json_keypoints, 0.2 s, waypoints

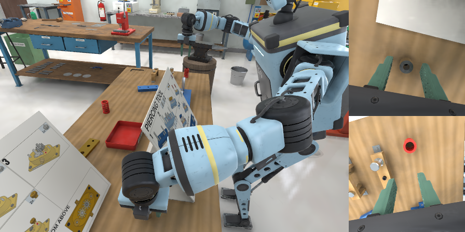R 495 -386 1012, 1 0 -100, -100 -1 -1, 37. L 502 605 867, 0 -21 -98, -100 -2 0, 48. Base. Camera 416 888 1380, 8 -82 -56, -99 -13 5
{"right": {"points": [494.6, -386.6, 1131.5, 523.8, -386.0, 1011.7, 466.8, -386.6, 1011.4]}, "left": {"points": [501.5, 630.8, 984.7, 468.1, 604.6, 867.5, 536.0, 605.9, 867.5]}, "base": [0.0, 0.0, 0.000]}

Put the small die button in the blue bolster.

{"right": {"points": [494.7, -386.7, 1131.4, 523.8, -386.1, 1011.6, 466.8, -386.7, 1011.3]}, "left": {"points": [501.4, 631.0, 985.0, 488.0, 605.3, 867.8, 515.8, 605.8, 867.8]}, "base": [0.0, 0.1, 0.000]}
